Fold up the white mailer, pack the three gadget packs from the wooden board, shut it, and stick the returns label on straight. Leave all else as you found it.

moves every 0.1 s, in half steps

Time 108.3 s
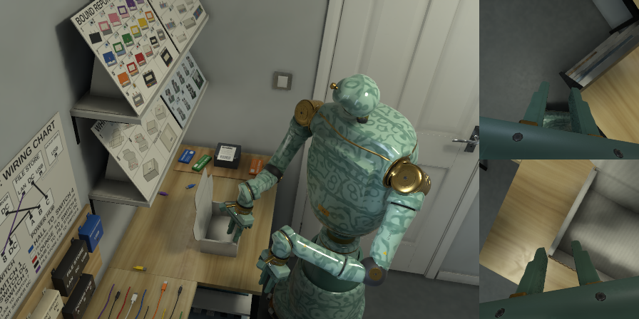C537 R508819543475596484447500585033e549794612 L535817483474596487453500588027e618777470

R504498633 L485496512500516498500
R504498631e519492625 L484496514500514500500
R504498631e521480627 L484494514500514500492
R504498631 L485494512500516500500
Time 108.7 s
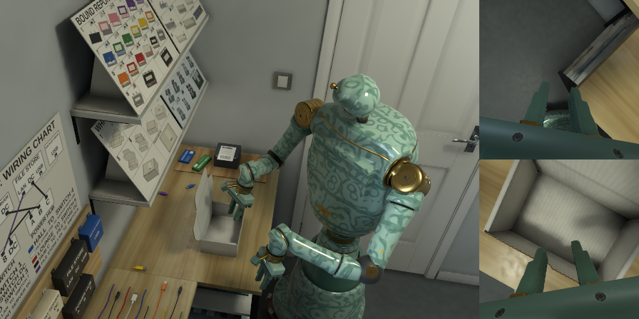C537 R508818570475596484448500585033e554793638 L531816486474596490463500593020e614776471

R506498631 L487494513500516500500
R506496631 L487496513500514500500
R504496631e559446609 L484496514500514500500
R500498629e569448590 L484494514500514500500
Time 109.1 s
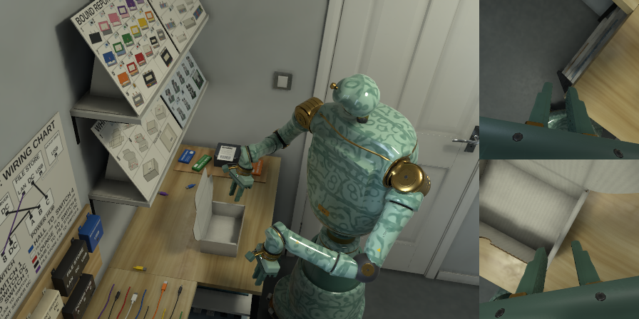C537 R509818598476596484448501585033e563783664 L528815489473596492474500597019e611775472

R495498626502504502508e573452572 L485494512500516498492
R483498625502510504500e567462549 L485496512500516498500
R469500623502516504515e557474530 L485496512500514500500
R455502618501524506500 L485494512500514500500
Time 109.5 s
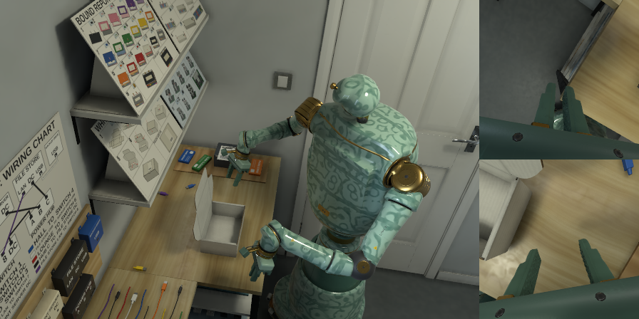C537 R505818624473595486453500588053e577775675 L524814491473596495485500599011e608774474

R441504616501532506512 L485494512500516500500
R431504615499536508500 L485496512500516500500
R428504613499538508513e489508493 L485496512500514500495
R426502613499540510500e479512490 L487496513500514500500
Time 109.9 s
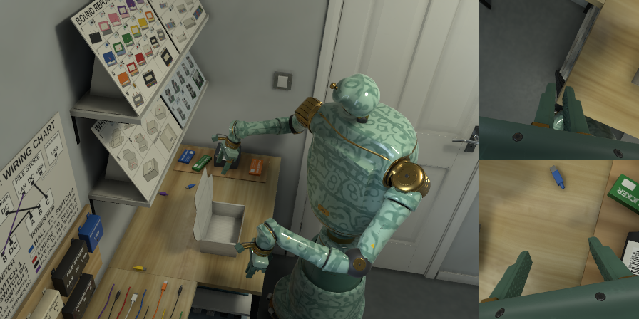C537 R492818648466594492475499597078e578774676 L521813494473596498496501600004e605772475

R426502613501542510513e469508491 L487494513500516500500
R426502613501542510500e459504492 L485496512500516498500
R428502613499540508513e450502493 L485494512500514498495
R428504613499540508500 L485496512502514500500
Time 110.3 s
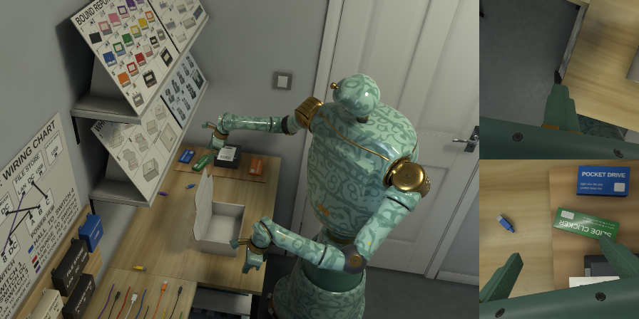C537 R476819671460591503504499600104e570774675 L518813497474597501507500600000e601771477

R430504607499538510506 L487496513500514500500
R442500588501532508500 L489496509500512500500
R461500564501524506500 L493496507500508500500
R480500532 L496496504500504500500
